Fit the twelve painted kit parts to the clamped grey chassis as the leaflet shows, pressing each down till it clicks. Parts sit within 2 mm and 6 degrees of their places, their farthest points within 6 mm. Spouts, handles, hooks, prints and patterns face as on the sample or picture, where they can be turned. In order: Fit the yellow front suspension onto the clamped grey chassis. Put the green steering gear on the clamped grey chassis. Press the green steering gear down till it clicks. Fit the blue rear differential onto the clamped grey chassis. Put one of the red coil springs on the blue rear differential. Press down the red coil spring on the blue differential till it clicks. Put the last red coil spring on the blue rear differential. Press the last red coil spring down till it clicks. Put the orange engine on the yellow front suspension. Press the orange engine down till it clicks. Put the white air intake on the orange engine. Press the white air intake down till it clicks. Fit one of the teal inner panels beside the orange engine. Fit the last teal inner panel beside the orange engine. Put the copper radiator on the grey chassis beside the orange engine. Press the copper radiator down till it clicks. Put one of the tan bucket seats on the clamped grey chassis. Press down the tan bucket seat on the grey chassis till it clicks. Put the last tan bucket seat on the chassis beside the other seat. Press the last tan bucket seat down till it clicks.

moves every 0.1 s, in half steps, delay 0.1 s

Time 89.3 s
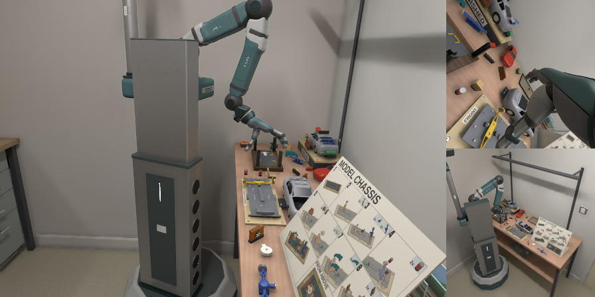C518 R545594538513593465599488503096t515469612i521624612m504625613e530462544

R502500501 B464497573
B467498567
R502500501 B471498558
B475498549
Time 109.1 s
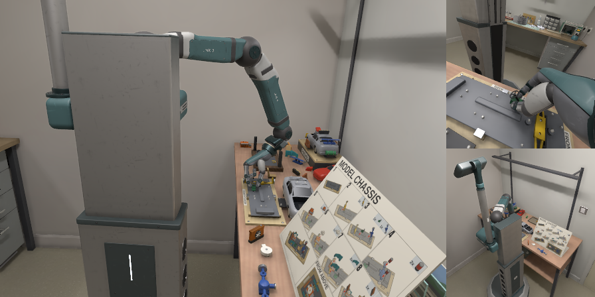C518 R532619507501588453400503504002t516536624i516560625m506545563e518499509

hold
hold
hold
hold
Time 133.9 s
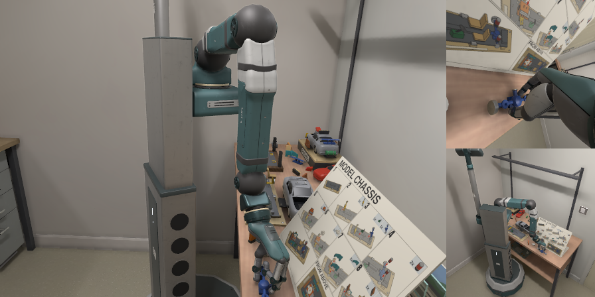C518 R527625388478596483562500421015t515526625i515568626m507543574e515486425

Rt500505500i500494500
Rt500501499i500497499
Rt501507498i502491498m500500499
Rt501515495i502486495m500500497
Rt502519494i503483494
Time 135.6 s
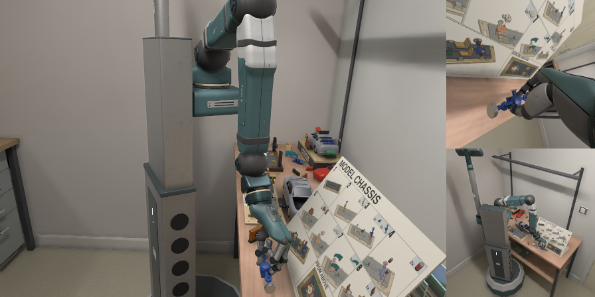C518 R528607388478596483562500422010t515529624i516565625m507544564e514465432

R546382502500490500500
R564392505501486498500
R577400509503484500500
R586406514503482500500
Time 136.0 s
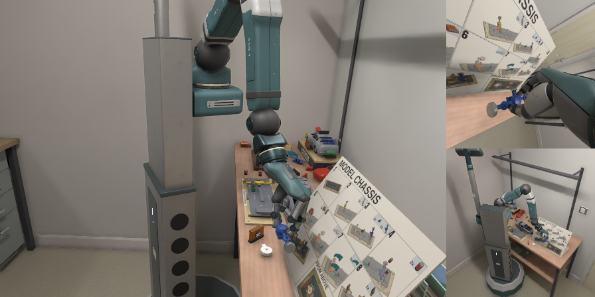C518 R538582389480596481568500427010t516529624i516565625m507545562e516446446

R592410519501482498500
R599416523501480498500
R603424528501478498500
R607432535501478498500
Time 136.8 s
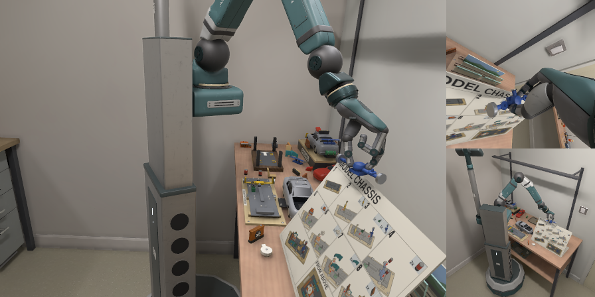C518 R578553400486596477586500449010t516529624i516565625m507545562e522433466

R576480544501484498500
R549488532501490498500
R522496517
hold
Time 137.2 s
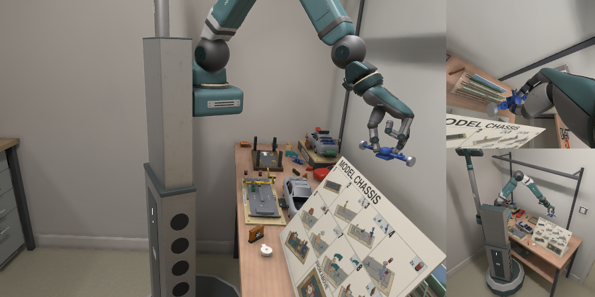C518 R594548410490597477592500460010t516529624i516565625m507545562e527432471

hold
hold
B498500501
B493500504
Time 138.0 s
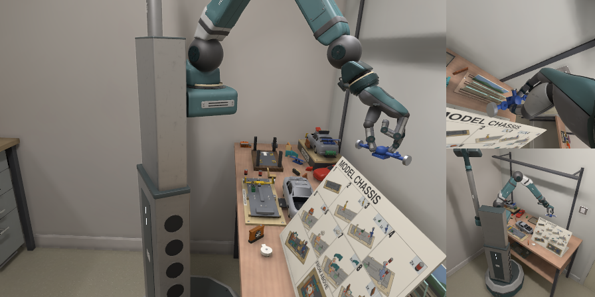C518 R591548410490597476593500463010t516529624i516565625m507545562e522432470

R500500500 B454499525
R500500500500498500500 B448499527
B443499530
B438498534
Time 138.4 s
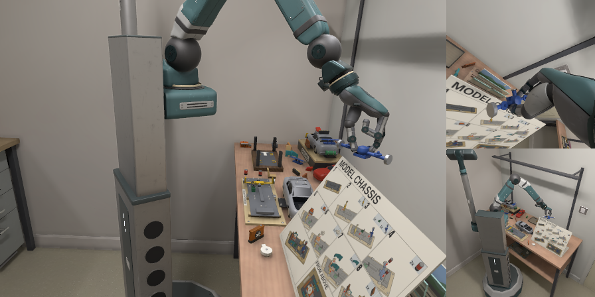C518 R577548409493597475596500471010t516529624i516565625m507545562e502433463

R499498502 B435498536
B432498536
R500500500 B429498538
Rt503518494 B428497539
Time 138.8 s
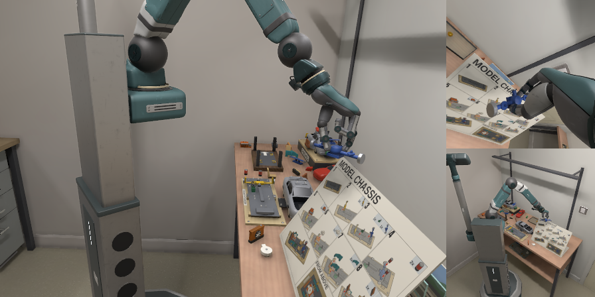C518 R563548408495597475598500481010t516529624i516565625m507545562e486432455

B428497539
B429497538
B430497536
B433498535
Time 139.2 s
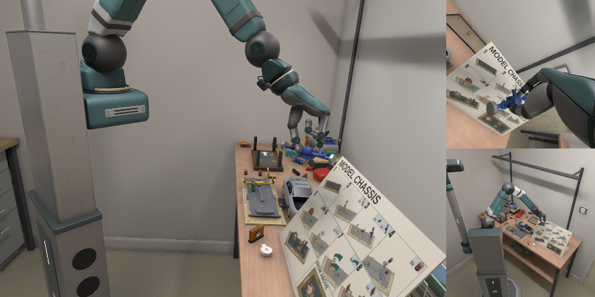C518 R545548404498597474600500493010t516529624i516565626m507545562e464432442

B437498533
B442498532
B447498529
B452499524
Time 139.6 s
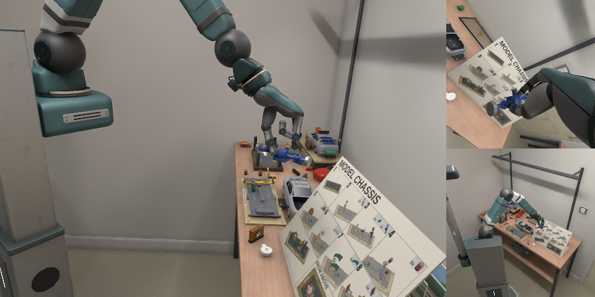C518 R531548399501597474600500503010t516529624i516565626m507545562e445432428

B459499521
B466499518
R502500501500500500500 B474499515
B482499509
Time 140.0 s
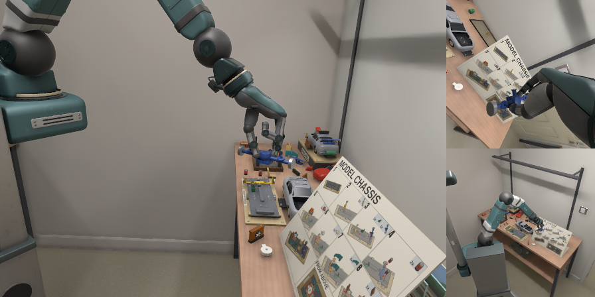C518 R522548395502597475600500509010t516529624i516565626m507545562e434432418

B490499505
hold
hold
hold
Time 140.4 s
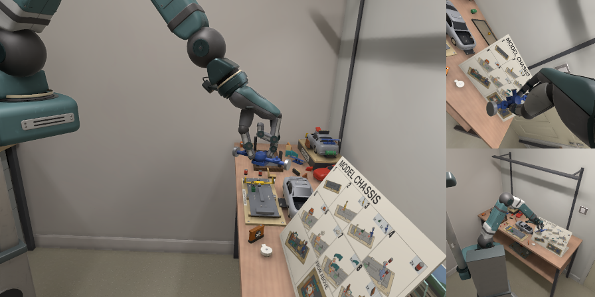C518 R520548394503597474600500510010t516529624i516565626m507545562e431432415

hold
hold
hold
R510514519500496500500 B500500500
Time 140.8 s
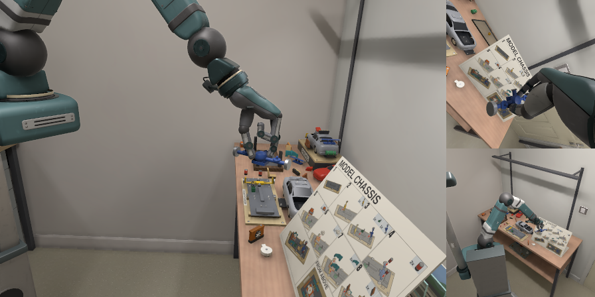C518 R520548394503597475599500510010t516529624i516565626m507545562e431432415

R520532541500490500500
R532550564500486500500
R537562582500482500500
R537566595500480500500
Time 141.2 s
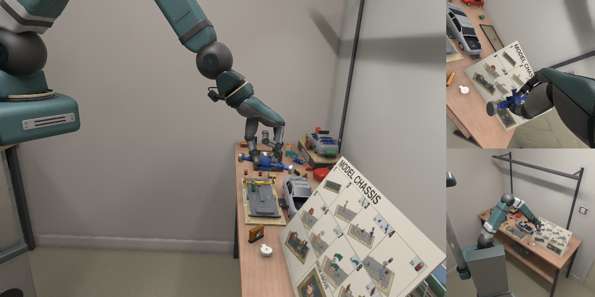C518 R526557406505597475598500520010t516529624i516565626m507545562e439439418

R534568601500478500500
R532570604500478500500
R529570607500480500500
R525570609500480500500
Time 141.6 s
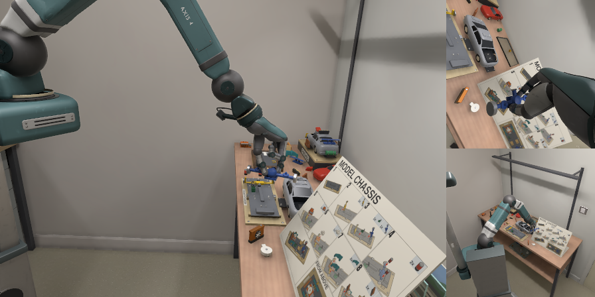C518 R532570425507596475595501533010t516529624i516565626m507545562e448447424

R519568609498478499500
R515568611500478497500
R509568611501480498500
R507568612500480500500
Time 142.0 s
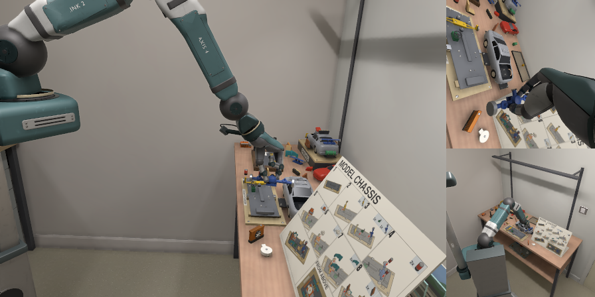C518 R537585447511596476588501547010t517529624i516565626m507545562e456459435

R504566612500480500500
R499564608500480500500
R496564600501482498500
R495562567501488498500
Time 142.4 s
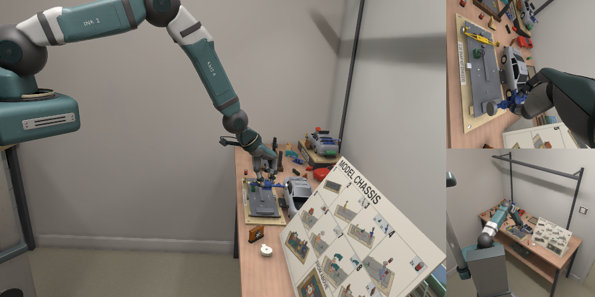C518 R537600470514596477581502559010t517529624i516565626m507545562e460473447

R497556531
R498534509
hold
hold
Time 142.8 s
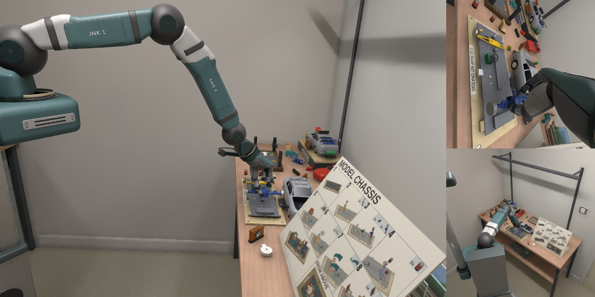C518 R537609476516596478578502562010t517529624i516565626m507545562e462484452

hold
hold
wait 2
R502520501
R503538500498498499500
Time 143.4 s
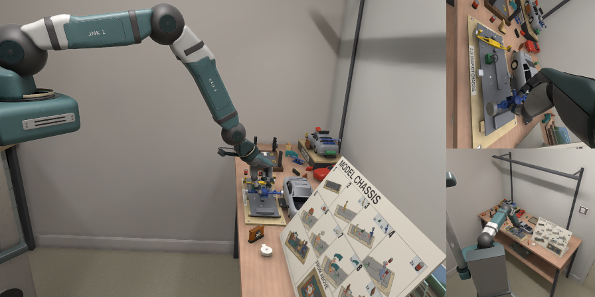C518 R537609476516596478578501562010t517529624i516565626m507545562e462484452

R501542498
R500532500
R499518502
R500506500
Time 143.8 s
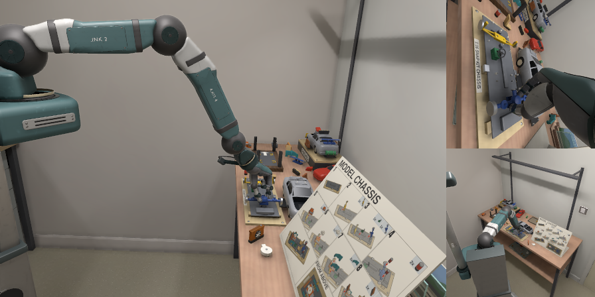C518 R537617476516596477578502563010t517529624i516565626m507545562e463492452

R500504500
R500506500
R500506500
R500506500
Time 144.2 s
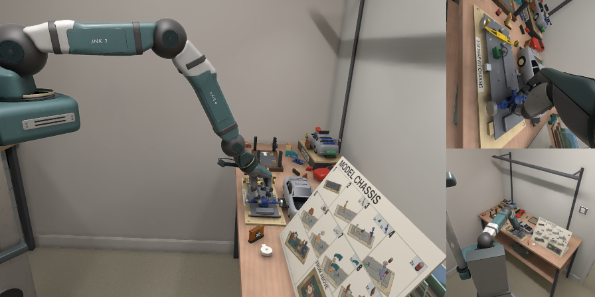C518 R537619476516596477578501563010t516529624i516565626m507545562e463493452

hold
hold
hold
hold
hold
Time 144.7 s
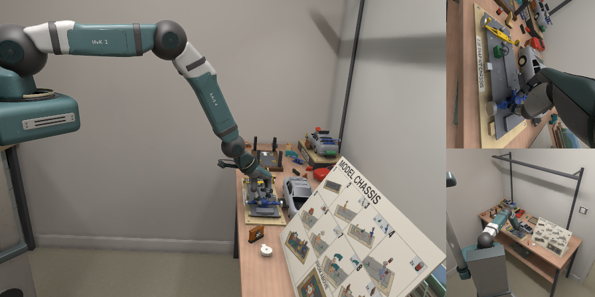C518 R537619476517596477578501563010t516529624i516565626m507545562e463493452

Rt504526490i504473489m500500501
Rt505535485i506465483
Rt504536484i507465483
R500502500t504534485i507467484m500501500
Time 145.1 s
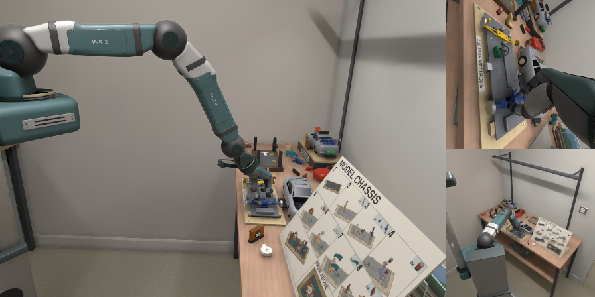C518 R537619476517596477578501563009t517529624i515564625m507545563e463493452

R497506500t503528490i505474489m500501499
R497510500t502520493i503480493m500501498
R496514499t502521493i504479493m500500499
R496518499t503525491i505475490
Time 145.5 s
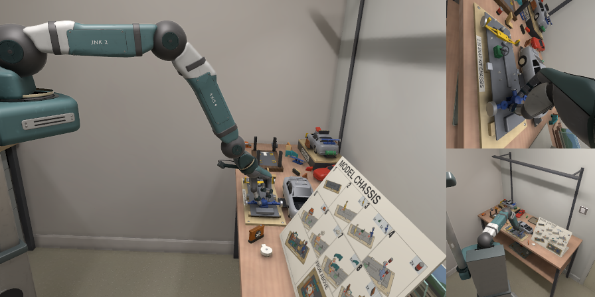C518 R537620476517596477578501563010t516529624i515564625m507546562e463493452

R494522498t503529489i505472488m500500501
R494526498t504532487i503468485
R493526499t503535484i501465482
Rt505537483i504463481
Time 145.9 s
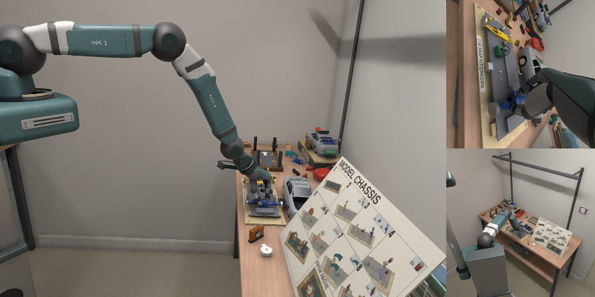C518 R537620476518596478578500563010t514530624i518564625m507546562e463494452

hold
hold
hold
R497524495
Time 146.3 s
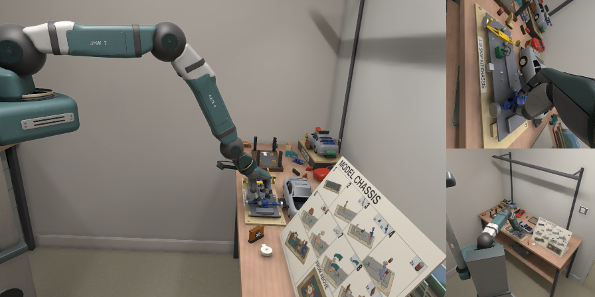C518 R537620477518596478578500563009t513530624i516564625m507546562e463494453

R495528493
R495530493
R495532493
hold
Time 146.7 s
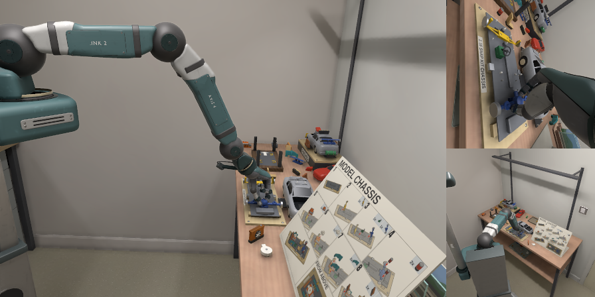C518 R537620477518596478578499563009t513530624i515564625m507546562e463495453

hold
hold
R498522493t503520494i503480493
R501514493t501500500i501500500
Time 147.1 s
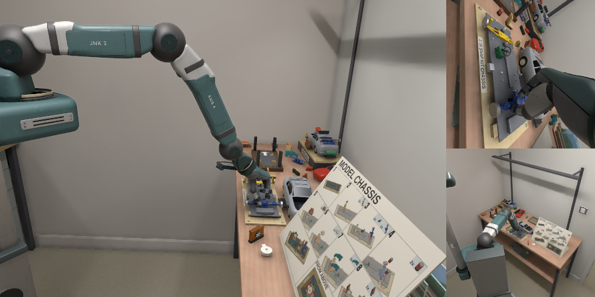C518 R537620477519596478578499563010t513530624i515564625m507546562e463495453

R502506494t500498500i500502500
R502498494t500496500i500504500
R503494497t500492500i500507500m500499503
Rt501493500i500507500m500498507
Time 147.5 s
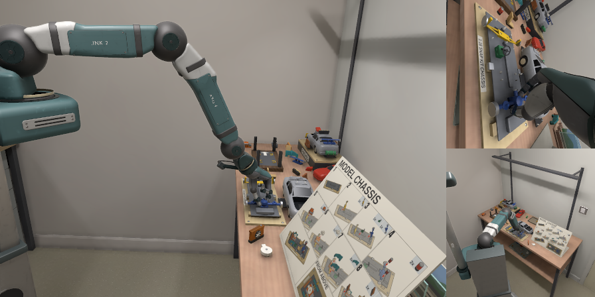C518 R537620476517596477578501563017t513525624i515569625m507545563e463494452

Rt502496500i500503500m500498507
Rt502500500m499499507
Rm499500505
Ri500499500
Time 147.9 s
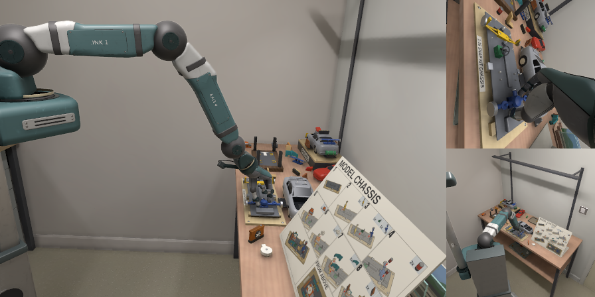C518 R537620476516596477578501563021t515521624i515572625m506543572e463494452

R500498500m500500502
R500488500
R497474503
R487464512498494499500
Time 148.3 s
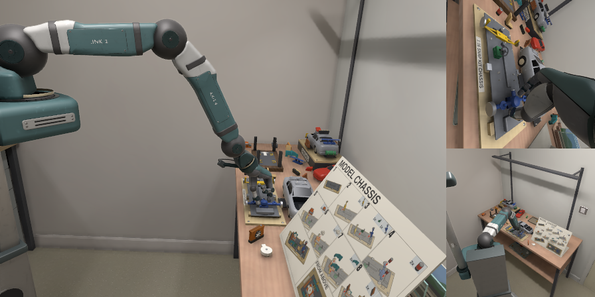C518 R537618476517596477578501563020t515522624i515572625m506543574e463493452

R472464526495488496500
R445474545492476491500
R421486561491468487500
R408492566489464485500
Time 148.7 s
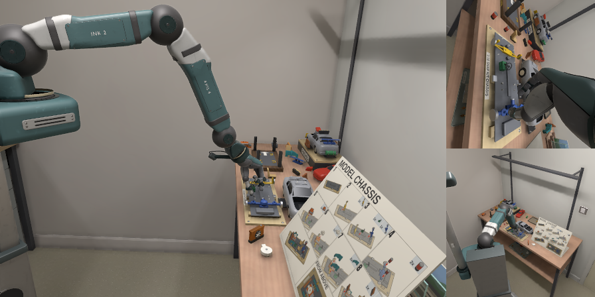C518 R529612483524594476569500572020t515522624i515572625m506543574e460484456

R404494565489462485500
R405496558490464484500
R409496551490466484500
R425496538492472488500
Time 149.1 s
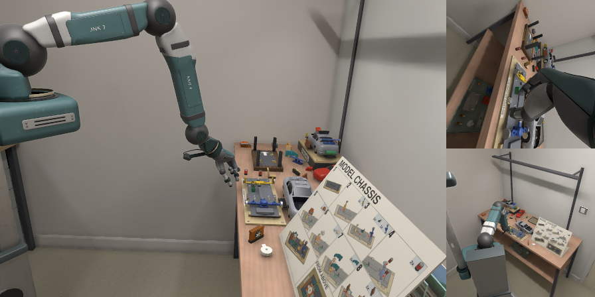C518 R507610497544587479544499590020t515522624i515572625m506543574e453477468

R444498528494480492500
R470498516498490496500
hold
R499500502500500500500
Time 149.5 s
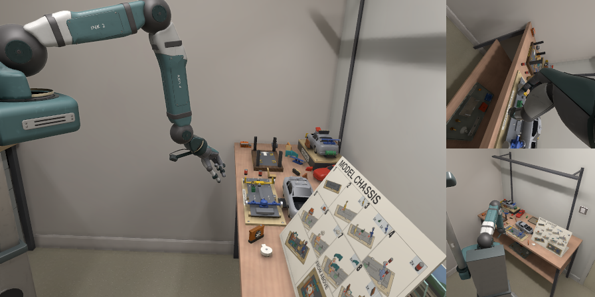C518 R499609501550585481536500593020t515522624i515572625m506543574e450476471

hold
hold
B507500500
B519500500
B533500500
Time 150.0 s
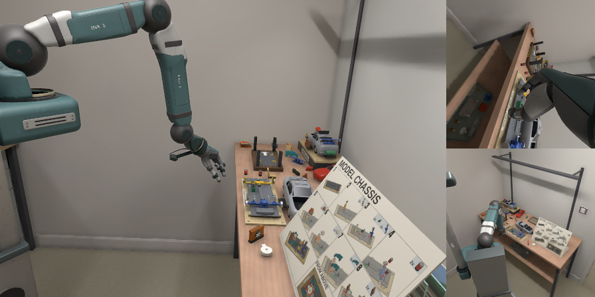C518 R500609502550585481536500593020t515522624i515572625m506543574e450476472

B545500500
B554500500
B560500500
B563500500
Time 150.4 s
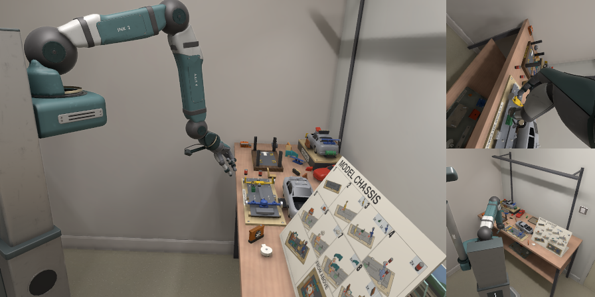C518 R514609521549585481536500593020t515522624i515572625m506543574e465476492

B563500499
B559500499
B552500499
B542500499
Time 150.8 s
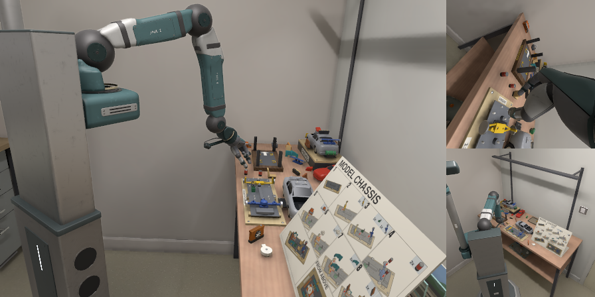C518 R528609539549585481536500593020t515522624i515572625m506543574e477476508

B530500500
B518500500
hold
hold
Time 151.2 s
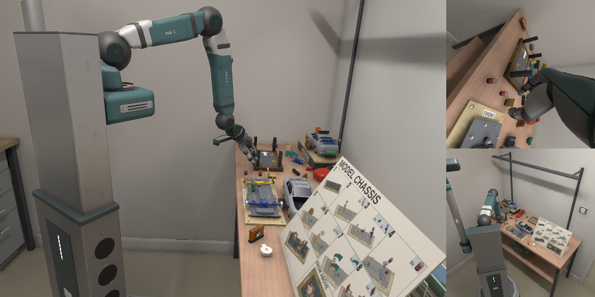C518 R535609549549585481536500593020t515522624i515572625m506543574e485476519

hold
hold
hold
R491510511500498500500t500504500i500495500
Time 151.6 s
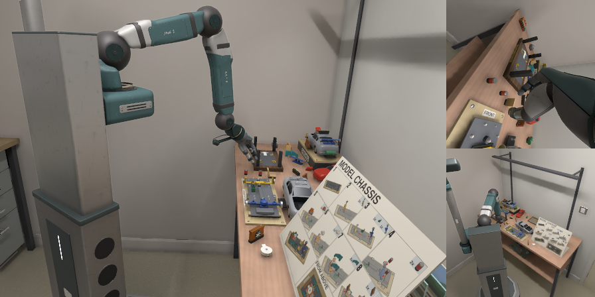C518 R535609548549585481536500593020t515522624i515572625m506543574e485476519

R479518521500494500500
R470528535500490500500t500504500i500495500
R466536539500490500500t500503499i500496499
R474538530500492500500t501513497i502486496m500501498
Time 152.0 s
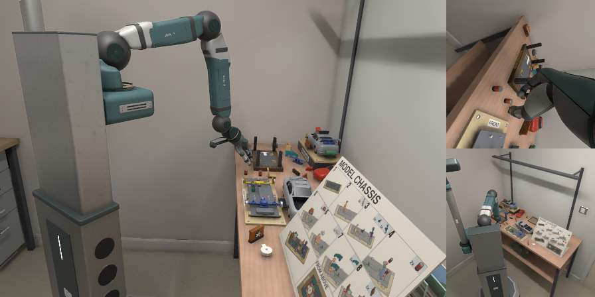C518 R529615555550585484531500595013t515526624i515567625m506543574e483481524

R481534518500494500500t500503500i500495499m500501500
R492520509t501510498i501490497m500500498
R497506503t499494502i498508502m500500502
Ri499508502
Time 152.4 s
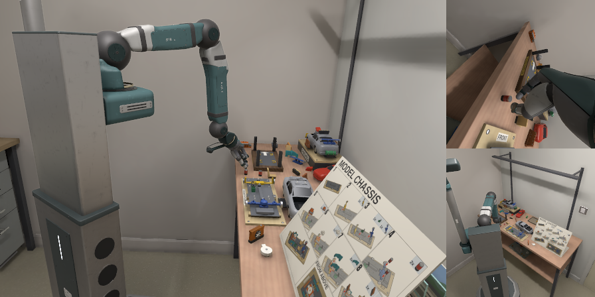C518 R527619557551585485528500596001t516534623i516558623m506543572e483486526

hold
hold
hold
hold
R497514503495492496500
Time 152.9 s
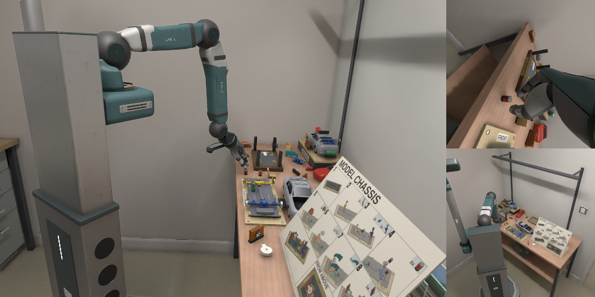C518 R527619557551585485528500596012t515527625i515566625m506544575e483486526

R498526506490486494500
R499532504491490495500
R499532502497496497500
R500520500
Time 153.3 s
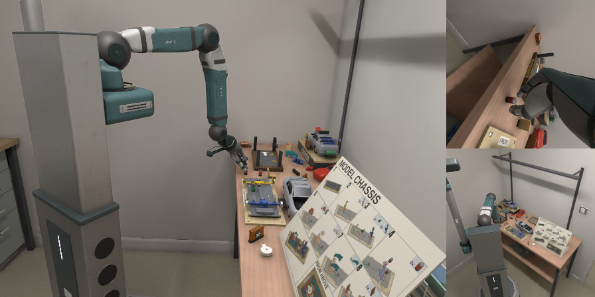C518 R527625558555582484522504598012t515527625i515566625m506544575e483492527

hold
hold
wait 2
Rt500507500i500496500
hold
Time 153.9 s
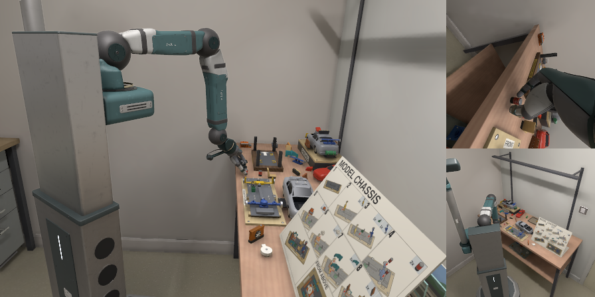C518 R527626558555582484522504598012t515527625i515566625m506544575e483493527

Rt500506500i500496500
Rt500505500i500495500
Rt500505500
Rt500505500i500495500
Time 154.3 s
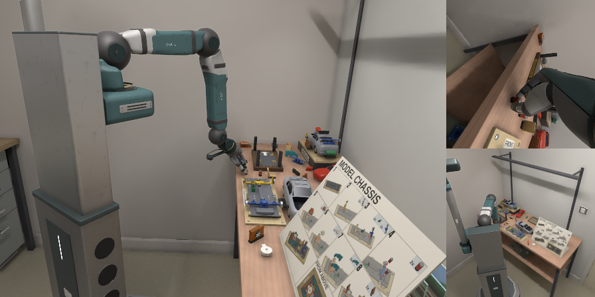C518 R527626558555582484522504598003t515534625i515561625m506544575e483493527

Rt501506498i501494498m500500499
Rt501513495i502487495m500500497
Rt502518492i503482492
Ri503483493m500500497
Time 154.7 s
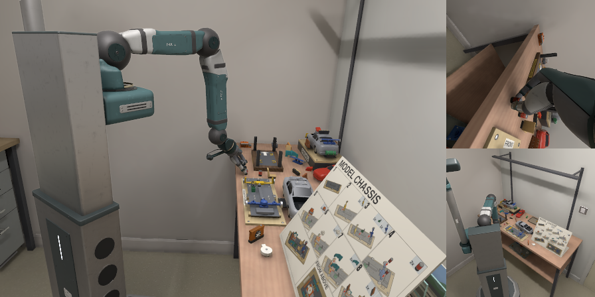C518 R527626558555582484522504598001t515536625i516559625m506544573e483493527

Rt502519493i503483493m500500497
Rm500500497
Rm500500497
R500498500
R499484502m500500497
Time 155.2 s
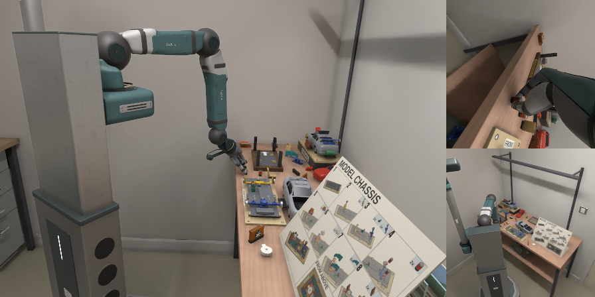C518 R527626558555582484522504598000t515537624i516559625m506544568e483493527

R500468500
R505448491500502500500m500500497
R514436475500506500500
R532448438500514500500t502518494m500500497
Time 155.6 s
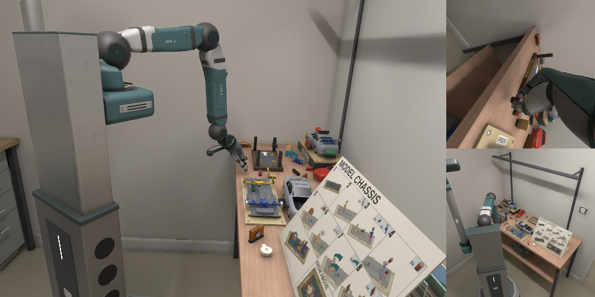C518 R528618557555582484523504597000t515537624i516559625m506544565e483483525

R548470404499522502500
R553484387499526502500
R550488382500528500500
R544488379500528500500
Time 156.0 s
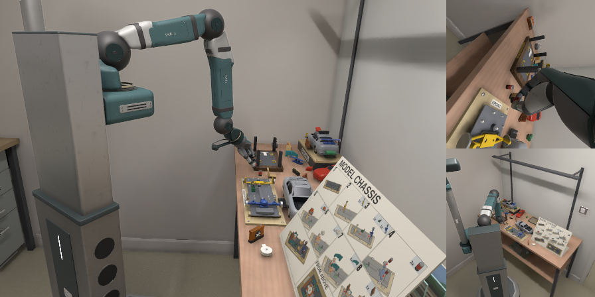C518 R537612537551582475538504592000t515537624i516559625m507544563e490478512

R536488375500528500500
R532486372500528500500
R525488371500528500500
R516488371500528500500
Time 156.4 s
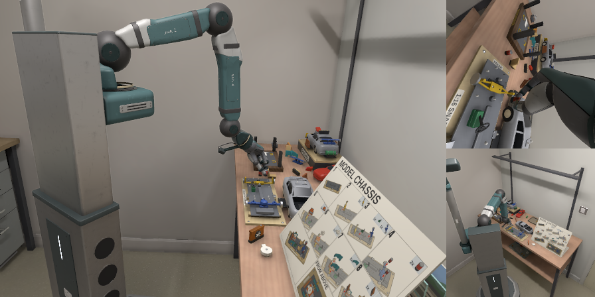C518 R544609511545583466556504583000t515537624i516559625m507544563e495475497

R511488372500528500500
R505488372500528500500
R499494382499526502500
R498516419499516502500
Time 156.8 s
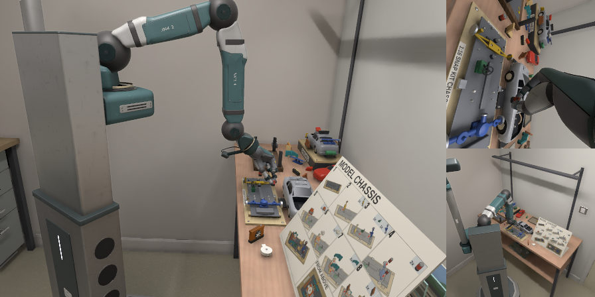C518 R545607484536583458572504569000t515537624i516559625m507544563e497472481

R498536459498508499500
R499530486
R500512494
hold
